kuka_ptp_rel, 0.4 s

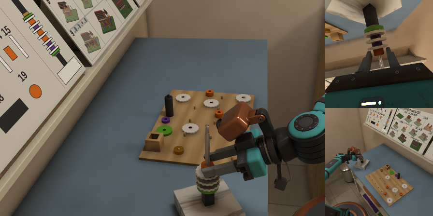R joints -49 -19 130 -80 43 98, 514 296 977, 93 5 -38, -5 100 0, 41. Camera 423 1002 1564, 22 -83 -52, -97 -22 -7

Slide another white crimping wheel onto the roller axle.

PTP_REL {A1 -2.69, A2 -2.48, A3 0.28, A4 3.33, A5 4.03, A6 -2.39}
